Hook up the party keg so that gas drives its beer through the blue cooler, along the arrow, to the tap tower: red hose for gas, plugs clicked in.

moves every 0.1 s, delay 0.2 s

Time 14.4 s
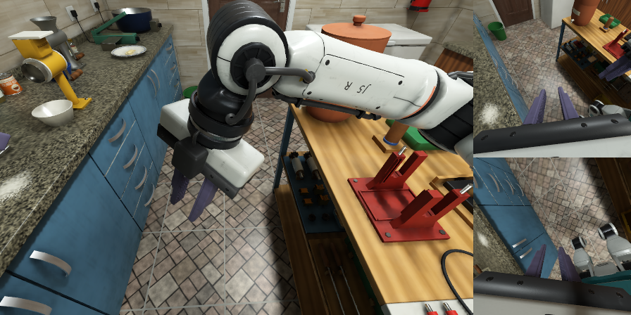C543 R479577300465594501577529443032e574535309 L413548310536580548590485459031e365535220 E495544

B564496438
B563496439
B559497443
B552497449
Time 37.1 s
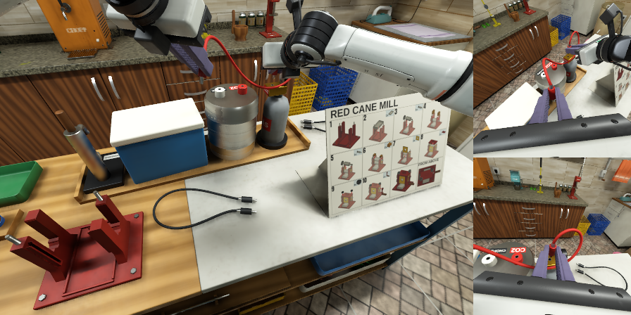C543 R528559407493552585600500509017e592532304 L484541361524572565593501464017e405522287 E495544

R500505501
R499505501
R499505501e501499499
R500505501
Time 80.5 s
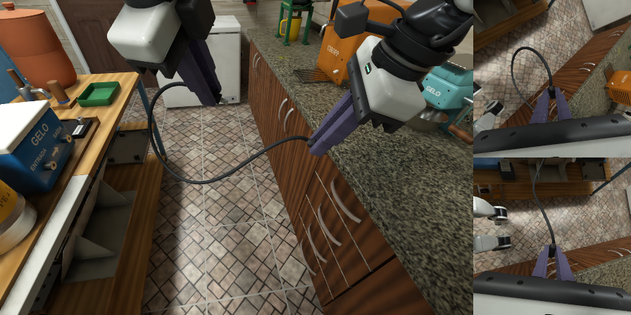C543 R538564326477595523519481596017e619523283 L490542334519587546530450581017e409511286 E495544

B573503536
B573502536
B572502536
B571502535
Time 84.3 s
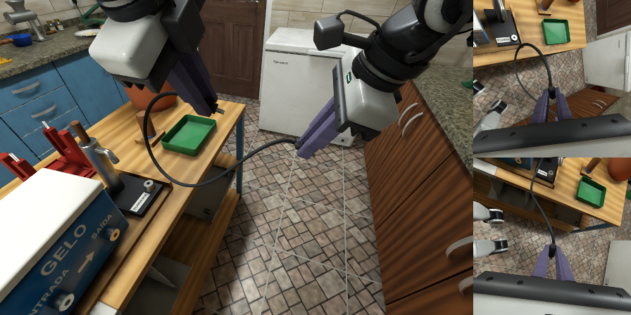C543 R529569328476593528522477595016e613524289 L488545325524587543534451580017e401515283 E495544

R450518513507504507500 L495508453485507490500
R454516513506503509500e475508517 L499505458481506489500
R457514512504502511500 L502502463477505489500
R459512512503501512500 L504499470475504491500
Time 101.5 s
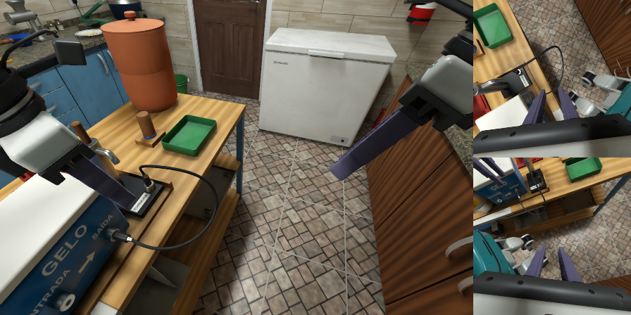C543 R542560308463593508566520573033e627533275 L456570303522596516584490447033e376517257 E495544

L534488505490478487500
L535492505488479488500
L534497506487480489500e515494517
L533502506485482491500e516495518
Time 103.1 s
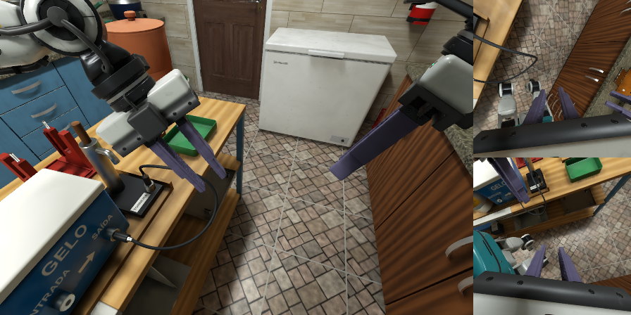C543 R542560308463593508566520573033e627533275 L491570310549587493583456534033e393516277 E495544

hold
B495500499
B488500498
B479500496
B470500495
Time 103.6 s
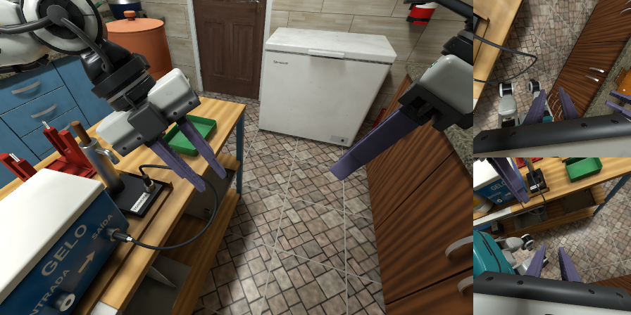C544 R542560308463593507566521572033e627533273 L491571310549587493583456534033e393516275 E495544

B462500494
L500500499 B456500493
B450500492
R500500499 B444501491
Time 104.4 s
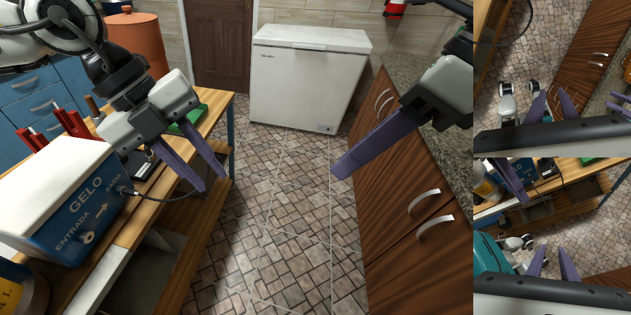C543 R542560308463593507566520573033e628533270 L491571310549587493583456533033e393516273 E495544

B432501488
B432501488
B434501489
R500500500 B437501490
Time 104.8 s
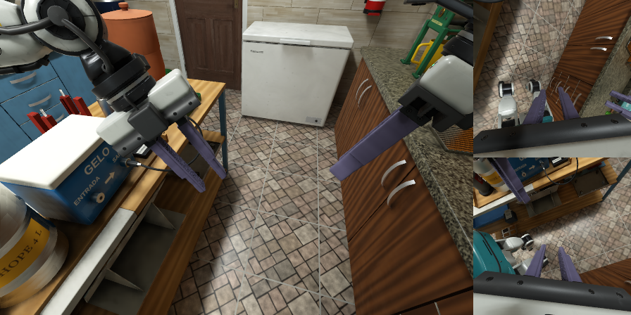C543 R542560308463593508566520573033e628533270 L490571310549587493583456533033e393516273 E495544

B441501490
B446500491
B452500492
B459500493
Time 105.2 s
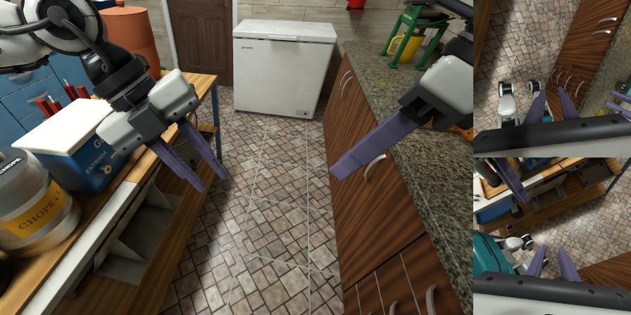C543 R542560308463593508566520573033e628533272 L491570310549587493583456533033e393516274 E495544

B466500495
B474500496
B482500497
B491500498
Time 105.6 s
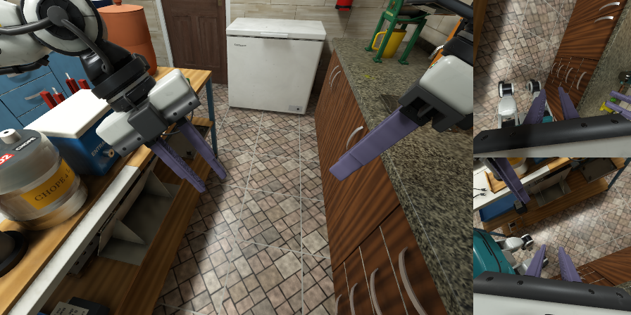C543 R542560308463593508566520573033e627533274 L490570310549587493583456533033e393516276 E495544

B498500501
B501500507
B502500514
B503500521
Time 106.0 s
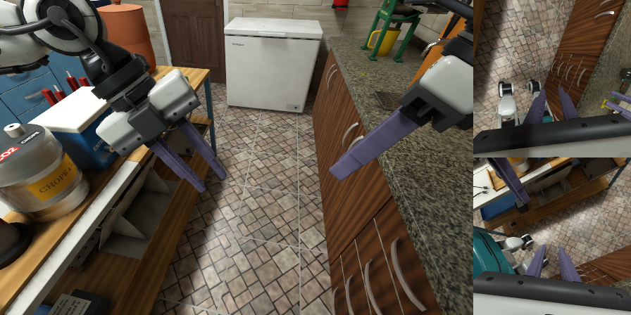C543 R542560308463593508566520573033e627533275 L490571310549587493583456533033e392516276 E495544

R499500500 B504500527
B505500534
B506501541
L499500500 B507501547
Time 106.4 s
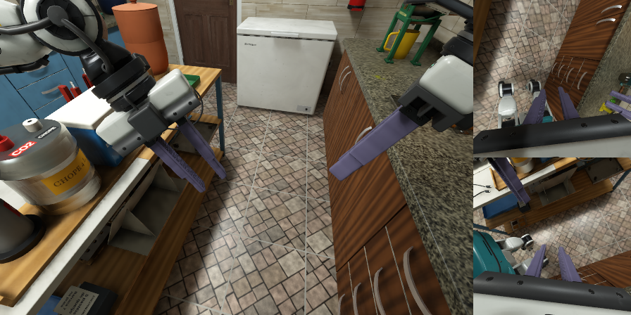C543 R542560308463593508566520573033e626533277 L490571310549587493583456533033e392516275 E495544

B507500553
B508500558
R500500500 B509501563
B510501567
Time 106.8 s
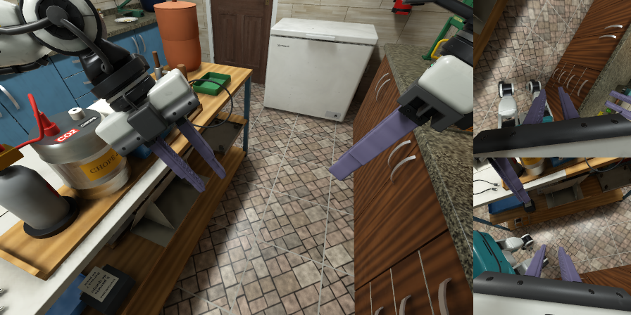C543 R542560308463593507566521573033e625533278 L490571310549587493583456533033e391516274 E495544

L499500500 B511500571
B511500575
R500500500 B512501578
B512501580
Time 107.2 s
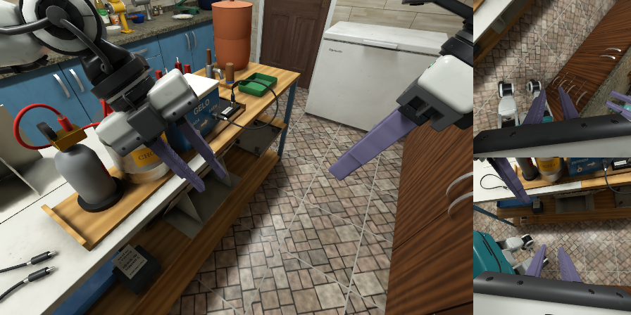C543 R542560308463593507566521573033e625533279 L490571310549587493583456533033e390516274 E495544

B512501581
B512501582
B512501582
B512501582
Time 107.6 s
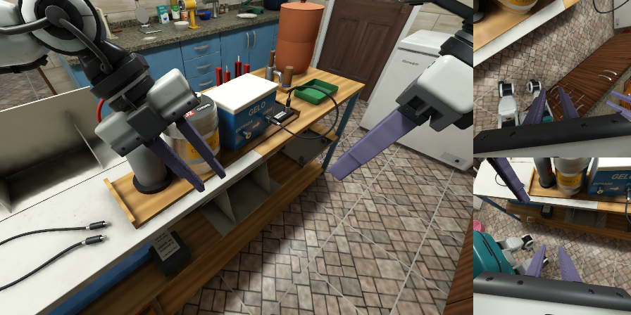C543 R542560308463593507566521573033e625533280 L490570310549587493583456533033e390516273 E495544

B512501581
B512501580
B512501578
B511501575
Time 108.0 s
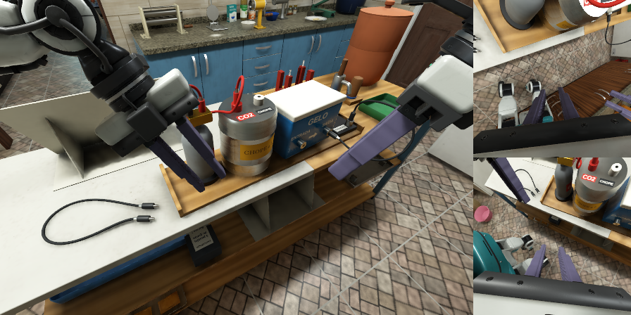C543 R542560308463593507566521573033e625533280 L490570310549587493583455533033e390516273 E495544

B511501571
B510500567
B509500563
B508500559
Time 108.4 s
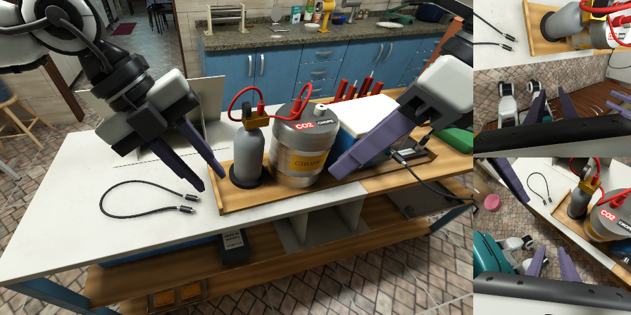C543 R542560308463593507566521573033e625533279 L490570310549587493583455533033e391516274 E495544

B508501553
B507501547
B506500541
B505500535
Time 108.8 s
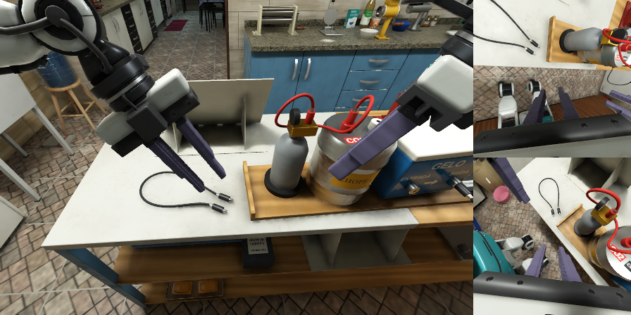C543 R542560308463593507566521573033e626533278 L490570310549587493583455533033e391516275 E495544

L501500500 B505500528
R501500500 B504500521
B502500514
L501500499 B501500507
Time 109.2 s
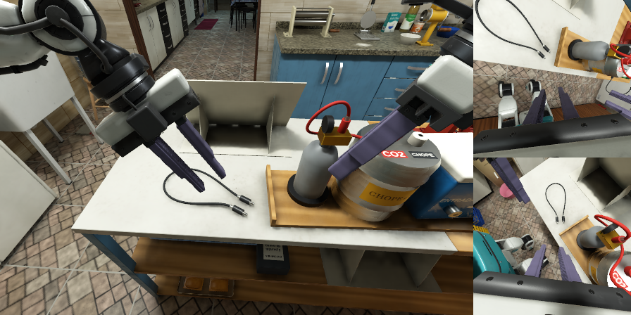C543 R542560308463593507566520573033e626533276 L490570310549587493583455533033e392516276 E495544

hold
L501500500
hold
hold
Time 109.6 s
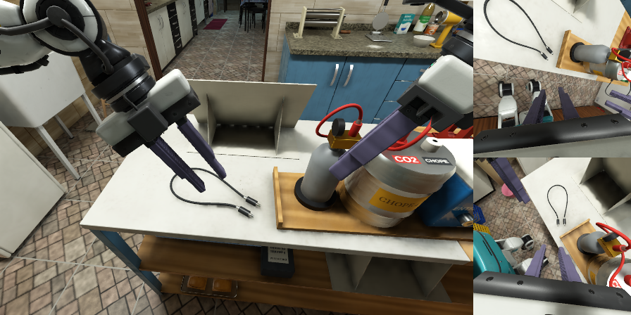C543 R542560308463593507566520573033e627533275 L490571310549587493583456533033e393516277 E495544

hold
L501502501500499500500
L502504502500498501500
L504511506499495502500
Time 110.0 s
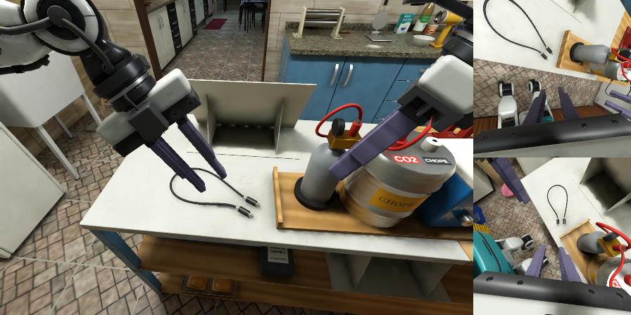C543 R542560308463593508566520573033e627533275 L491571310549587494583456534033e393516277 E495544

L507517511498492503500
L510526516496488505500
L512532520494486506500
L514535522492484505500
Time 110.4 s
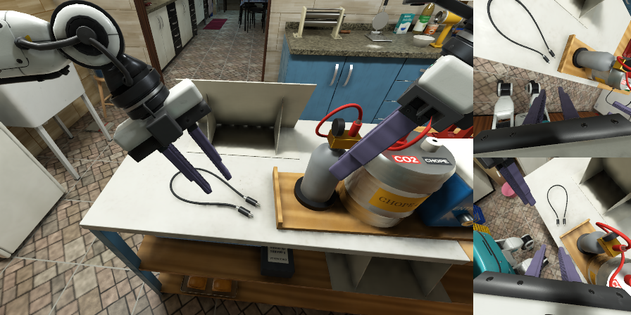C543 R542560308463593508566520573033e627533275 L494578315545589496580461545033e398516281 E495544

L514537522489484504500
L514540520486485503500
L514541518484486502500
L514541515484488501500
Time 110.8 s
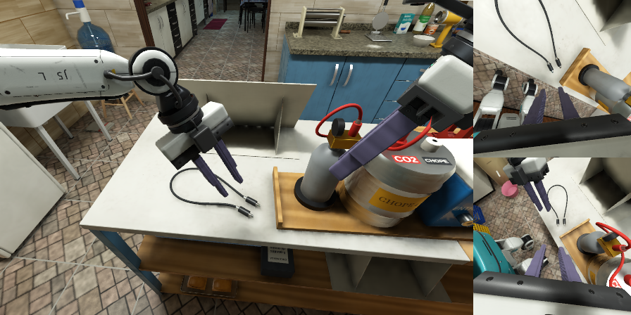C543 R542560308463593508566520573033e627533275 L500595324541591490569477568033e410522290 E495544

L513539511484489500500
L510532507487492499500
L507524504491495499500
L505514502495497500500
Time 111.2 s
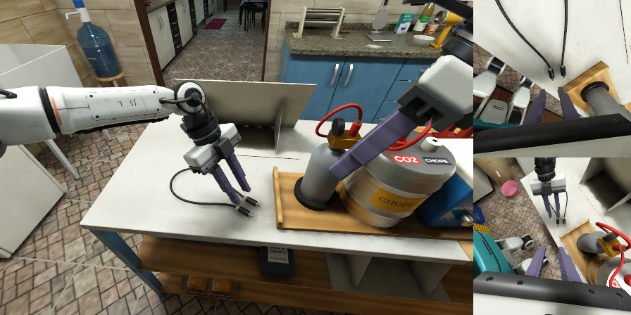C543 R542560308463593508566520573033e627533275 L505612329543586474557496582033e423536296 E495544

L503506501497498500500
L500502501
hold
hold
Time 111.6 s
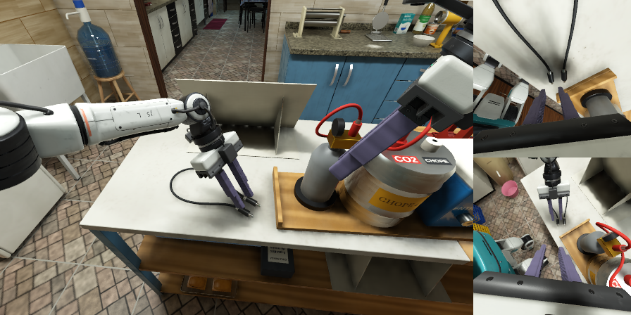C543 R542560308463593508566520573033e627533275 L507616330544585470555501584033e427540297 E495544

hold
hold
L500505500
L500511500
L499518500
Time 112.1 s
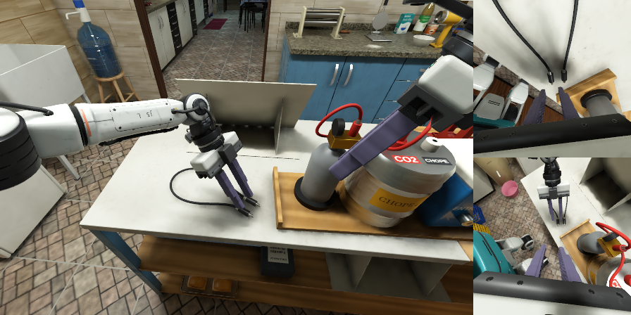C543 R542560308463593508566520573033e627533275 L506616330544585471555500584033e426541297 E495544

L499523500501500500500
L500523500
L500518500
L500513500
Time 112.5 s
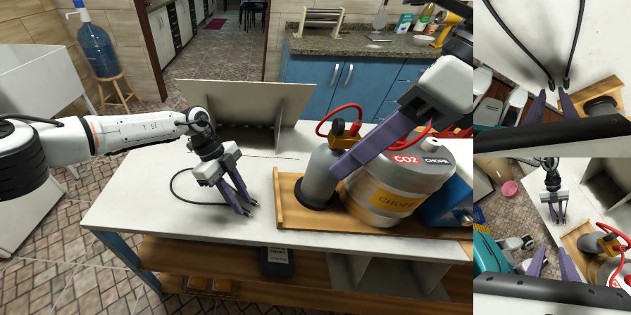C543 R542560308463593508566520573033e627533275 L506625330544585471555500584033e428546296 E495544

L500508500
L500504500
hold
hold
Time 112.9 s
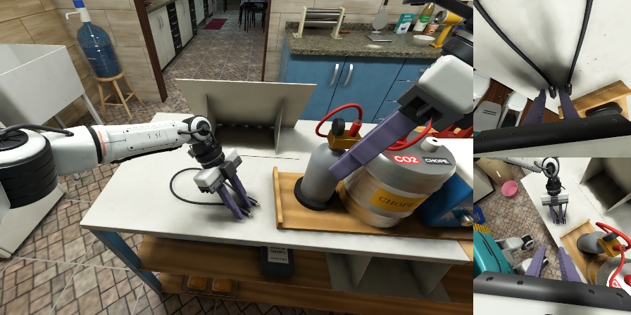C543 R542560308463593508566520573033e627533275 L506629330544585471555500584033e428548296 E495544

L500500500500500500467
hold
hold
hold
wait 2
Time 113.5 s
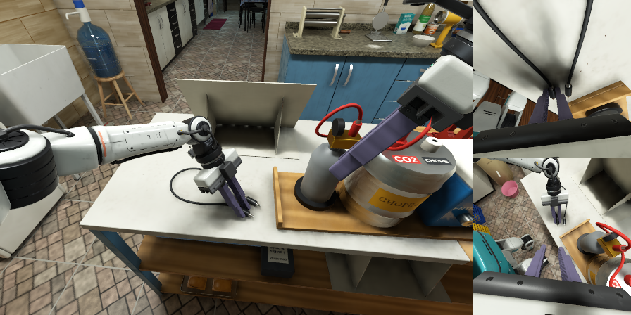C543 R542560308463593508566520573033e627533275 L506629330544585471555500584017e429548296 E495544

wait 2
L500497500
L500492500
L500482501
L500471500
L500470500
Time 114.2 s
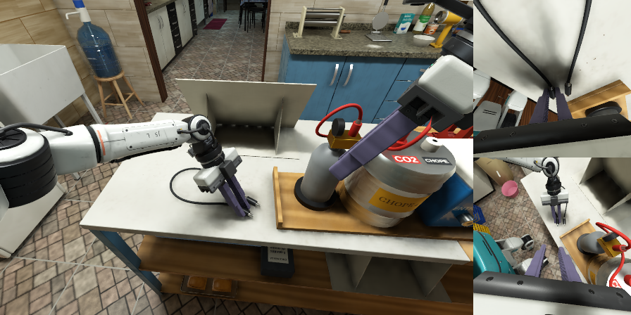C543 R542560308463593508566520573033e627533275 L506627330544585471555500584017e428546296 E495544

L500479499
L500488500
hold
hold
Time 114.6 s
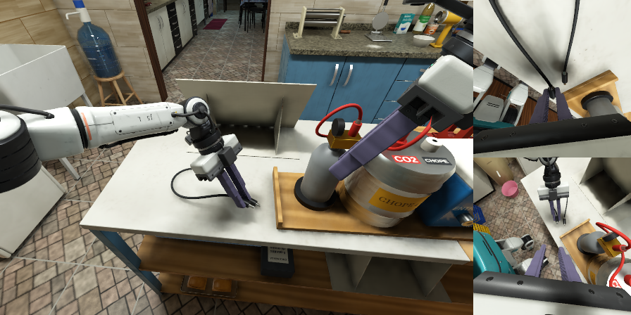C543 R542560308463593508566520573033e627533275 L506616330544585472555499584017e426540296 E495544

hold
R498499499 L500498500
R494498496499499500500 L499494500500499500500
R484496491497497501500 L497484501501497500500
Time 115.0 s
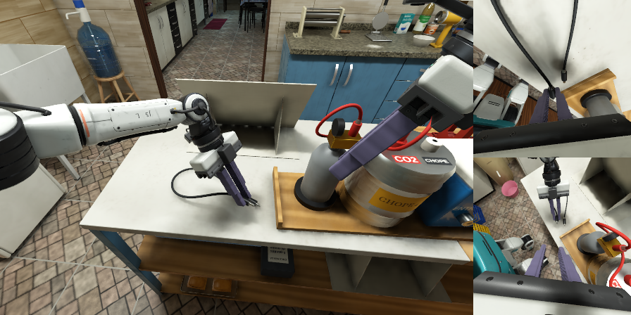C543 R542560308463593508566520572033e627533275 L506615330544585471555500584017e426540296 E495544

R473494487496496501500 L494474501502495500500
R463493486497495500500 L489462501503492500500
R455494486497495498500 L484455499503490499500e468467487
R450498490499496496500 L478453497502490498500
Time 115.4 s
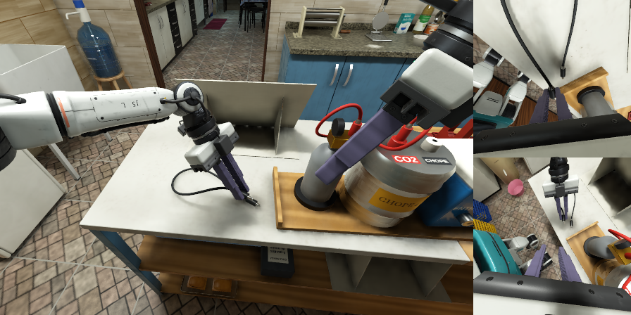C543 R531557303462593501561524575033e619531284 L503604330546586478548497588017e418532294 E495544

R449503497501497493500 L473455495502489497500
R451511506502498490500 L469458494501489496500
R454519514503498488500 L464461493501489496500
R463527521504499486500 L460465494501488494500
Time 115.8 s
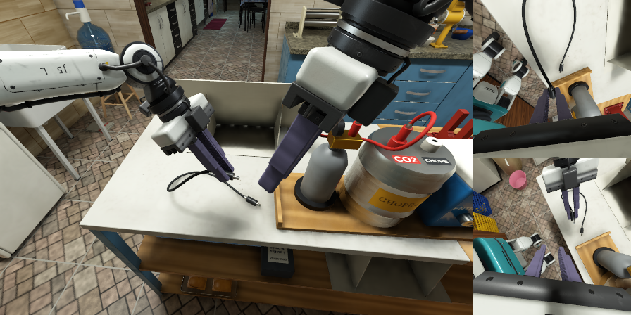C543 R509559301473596499560517578033e596524301 L492584328553584490532491594017e401520284 E495544

R473533526503500485500 L459468495501488493500
R483539530501500485500 L458472498501489491500
R493544533499499486500 L460475502502490490500
R503547534497499487500 L466480505502491491500
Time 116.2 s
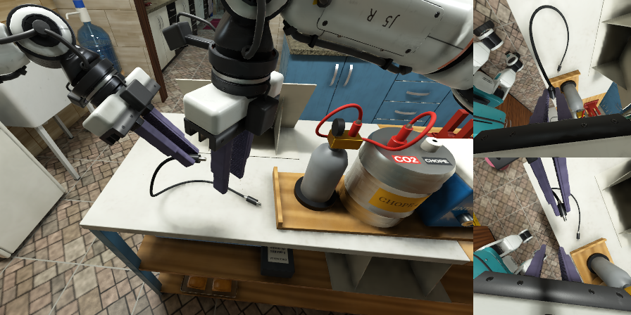C543 R496573311496600502561501579033e572523308 L474570326562578503512486598017e383519267 E495544

R511548533496499488500 L474485506502493493500
R517547531495498490500 L484492504501496495500
R520546529494498491500 L492496503501498498500
R523545527492497492500
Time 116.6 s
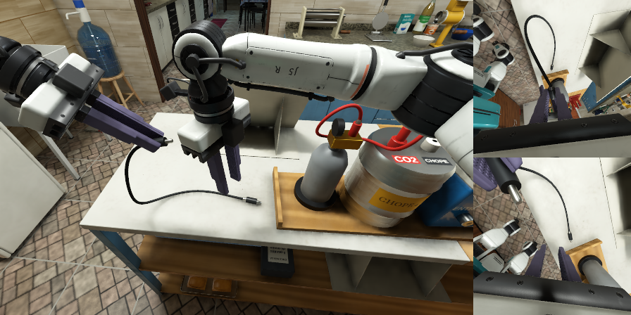C543 R499593325515599495559495581033e561531310 L462563328570570513500483598017e375523256 E495544

R525543525492497493500
R523536521493498495500
R519528516495498496500
R513518510497498498500
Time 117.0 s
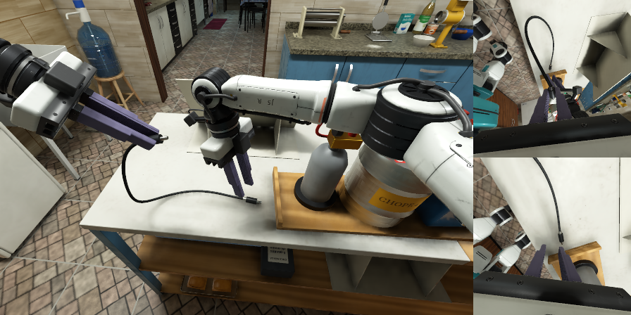C543 R508611336526595484556499583033e555540309 L461563328570570513499482598017e374523256 E495544

R506509505499499499500
hold
R501501501500500500500
hold
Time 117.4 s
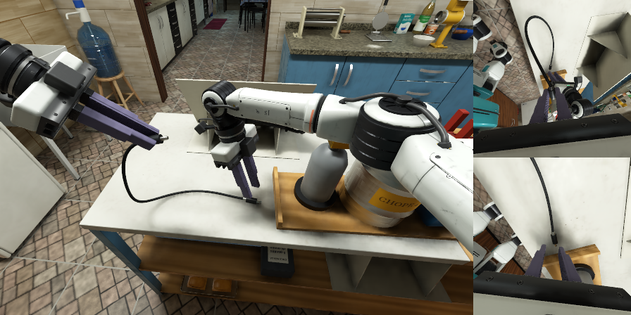C543 R511616339529594481554500584033e553543309 L461563328570570513499482598017e374523256 E495544

hold
hold
R500501500500497500500
R500502500500493500500
R501503501500486500500
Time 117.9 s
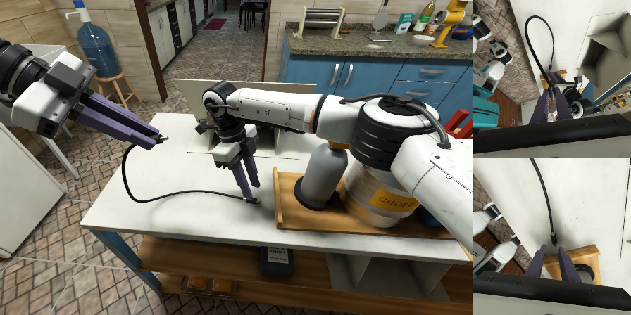C543 R512616339529594481554500584033e554543309 L461563328570570513499482598017e374523256 E495544

R501505502500481500500
R501509502500482500500
R500514501500486500500
R500517501500493500500
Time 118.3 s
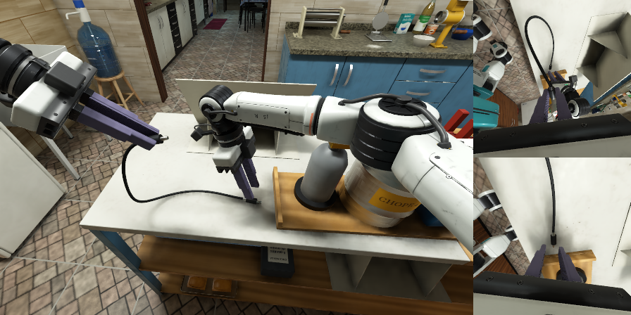C543 R512618339532594488534500594033e554543309 L461563328570570513499482598017e374523256 E495544

R500519500
R500518500
R500515500
R500510500
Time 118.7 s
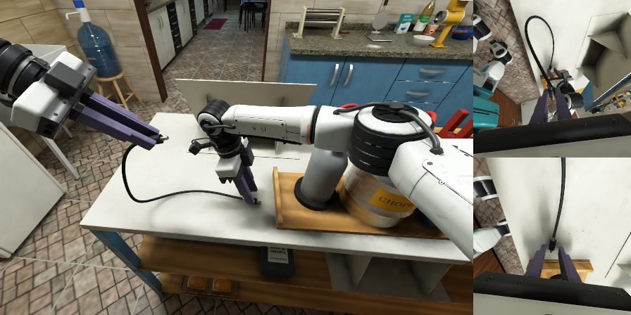C543 R512626339534594491525500597033e553547309 L461563328570570513499482598017e374523256 E495544

R500506500500499500467
hold
hold
hold
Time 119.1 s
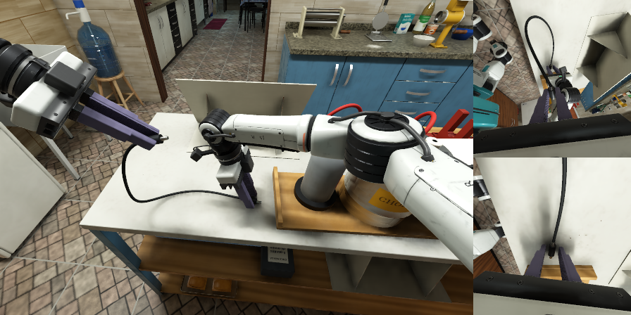C543 R512630340534594491524500597033e552549308 L461563328570570513499482598017e374523256 E495544

R500500500
hold
hold
hold
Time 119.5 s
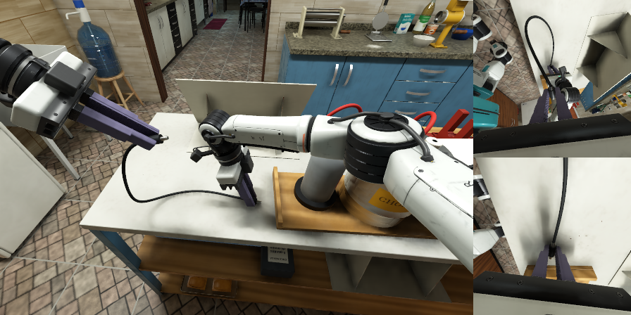C543 R512630340534594492524500597016e552549308 L461563328570570513499482598017e374523256 E495544

R500499500
R500495500
R500488500
R500477500
R500469500
R500473500
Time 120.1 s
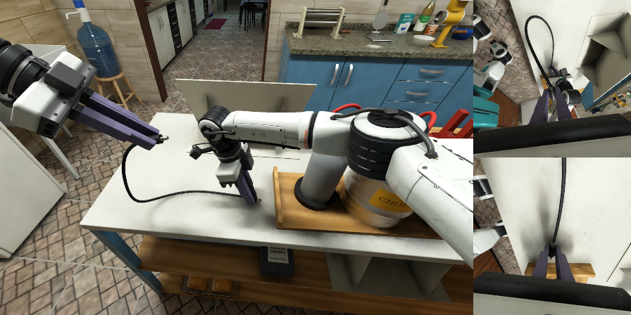C543 R512625339533594492524500597016e553546309 L461563328570570513499482598017e374523256 E495544

R500484499
R500493500
hold
hold
